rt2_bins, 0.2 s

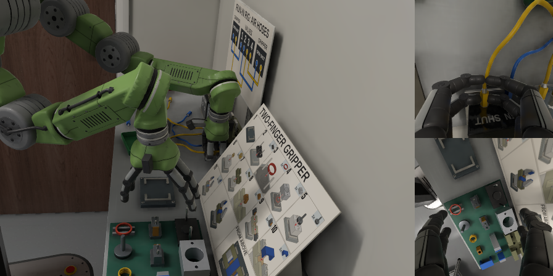R 355 -379 138, 15 4 -99, 85 -52 11, 126, tips 18 -74 147, 18 74 147, -18 74 147, -18 -74 147. L 590 -91 29, 3 17 -99, 16 97 17, 0, tips 18 9 129, 18 -5 129, -18 -11 128, -18 12 129. Base. Camera 185 -992 642, 34 80 -49, 94 -34 10

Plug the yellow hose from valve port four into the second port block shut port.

0 128 128 128 128 128 128 0 128 128 128 128 128 128 128 128 128 128 128 128 130 128 129 128 128 128 255 128 128 128 128 129 129 128 128 128 128 128 128 128 128 128
